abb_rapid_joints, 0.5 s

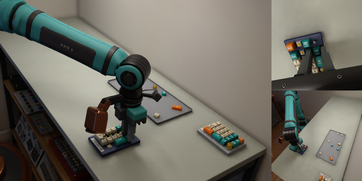R joints 47 10 95 0 76 128, 532 -500 40, 0 0 -100, 9 -100 0, 22. Camera 138 -1164 658, 45 73 -51, 87 -48 8
MoveAbsJ [46.7,9.5,94.9,0.0,75.6,128.0], vmax, fine, tool0;
g_MoveTo 21.6;

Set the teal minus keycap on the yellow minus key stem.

MoveAbsJ [46.6,9.4,93.9,-0.1,76.6,128.1], vmax, fine, tool0;
